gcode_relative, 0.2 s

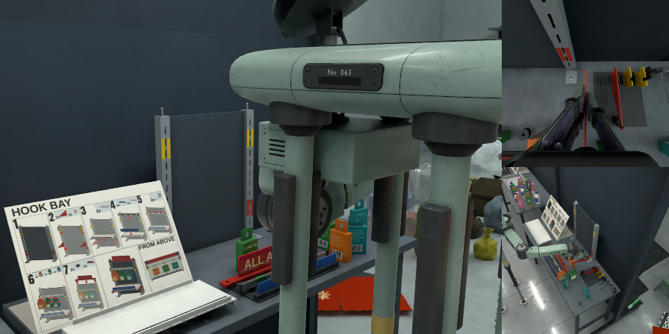R 715 -502 154, 53 0 -85, -1 -100 0, 3. Base. Camera -392 700 575, 71 -67 -19, -69 -73 0

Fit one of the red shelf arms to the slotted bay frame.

G91 G1 X0.0 Y0.0 Z0.0 A0.0 B0.0 C0.0 S0.0
M100 (base) 0.1 1.1 0.0
